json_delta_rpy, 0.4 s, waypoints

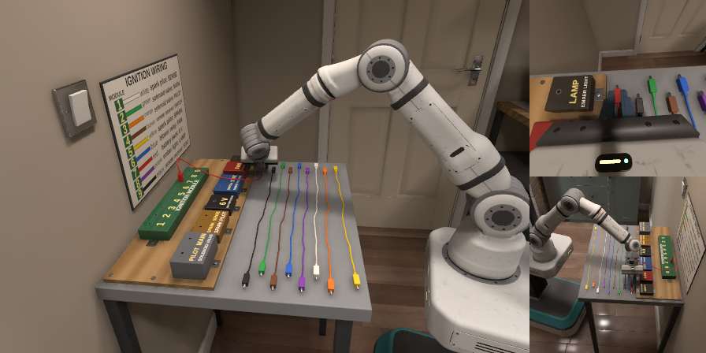R 696 -153 866, 21 -69 -69, -96 -29 1, 11. Base. Camera 279 785 1350, 36 -81 -46, -92 -39 -4

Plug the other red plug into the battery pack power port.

{"arm": {"position": {"x": -3.6, "y": 25.0, "z": 89.1}, "rotation": {"roll": 17.9, "pitch": -5.2, "yaw": -12.9}, "grip": 0.00}}
